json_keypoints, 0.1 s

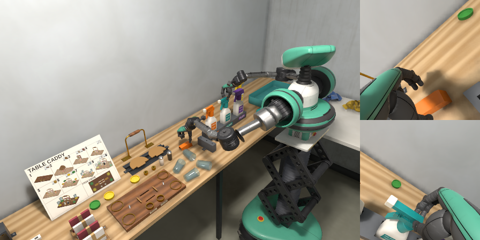R 539 -9 248, 5 2 -100, 100 -6 5, 9, tips 15 36 123, 23 60 125, 6 60 124, -10 43 56, -22 42 51. L 572 373 75, 0 1 -100, -100 7 0, 60, tips 15 -9 125, 24 -84 125, 6 -84 126, -10 -40 66, -21 -39 59. Base. Camera -489 1304 1100, 65 -55 -52, -67 -73 -7
{"right": {"points": [532.8, -11.7, 367.9, 524.4, -8.1, 247.4, 553.1, -9.8, 248.8], "thumb": [15.1, 36.2, 122.8], "index": [22.7, 59.9, 124.7], "middle": [6.4, 60.0, 123.5], "ring": [-9.9, 43.0, 56.0], "little": [-21.9, 42.1, 50.7]}, "left": {"points": [571.7, 372.1, 194.8, 532.1, 375.5, 74.7, 611.9, 370.2, 74.9], "thumb": [15.3, -9.4, 124.6], "index": [24.2, -84.4, 125.5], "middle": [5.9, -84.3, 125.6], "ring": [-9.8, -39.8, 65.9], "little": [-21.4, -39.0, 59.3]}, "base": [0.0, 0.0, 0.000]}

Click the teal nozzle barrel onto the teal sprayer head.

{"right": {"points": [534.4, -11.4, 365.6, 528.7, -8.3, 245.4, 548.7, -9.5, 246.1], "thumb": [15.1, 35.2, 122.8], "index": [22.7, 60.9, 124.7], "middle": [6.4, 61.0, 123.5], "ring": [-10.0, 43.2, 55.9], "little": [-21.5, 42.1, 50.6]}, "left": {"points": [573.5, 373.7, 178.4, 539.2, 375.8, 58.2, 608.9, 371.1, 58.6], "thumb": [15.3, -14.8, 124.6], "index": [24.2, -79.8, 125.5], "middle": [5.9, -79.7, 125.6], "ring": [-9.8, -39.8, 65.8], "little": [-20.7, -39.0, 59.7]}, "base": [-0.1, 0.0, 0.000]}
